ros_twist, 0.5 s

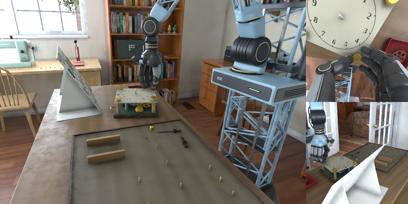R 489 -196 100, 0 0 -100, 3 -100 0, 20, tips 0 -22 175, 30 17 177, 0 21 178, -30 17 177. Base. Camera 912 663 396, -42 -83 -38, -89 45 2

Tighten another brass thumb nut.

twist: {linear: {x: 0.001, y: -0.001, z: 0.001}, angular: {x: 0.00, y: -0.01, z: -1.82}}
gripper: {position: 0.004}
thumb: {thumb_x: 0.000, thumb_y: 0.000, thumb_z: 0.000}
index: {index_x: 0.000, index_y: 0.000, index_z: 0.000}
middle: {middle_x: 0.000, middle_y: 0.000, middle_z: 0.000}
ring: {ring_x: 0.000, ring_y: 0.000, ring_z: 0.000}
cmd_vel: {linear: {x: 0.000, y: 0.000}, angular: {z: 0.000}}
